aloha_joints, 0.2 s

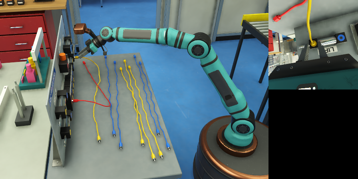R joints 11 31 65 38 38 -47, 1119 -129 981, 79 22 -57, -27 96 0, 30. Camera 617 1256 1803, 9 -79 -61, -99 -11 0
[0.200, 0.541, 1.131, 0.658, 0.664, -0.827, 0.27]

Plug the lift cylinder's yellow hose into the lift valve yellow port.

[0.208, 0.472, 1.206, 0.713, 0.701, -0.913, 0.27]
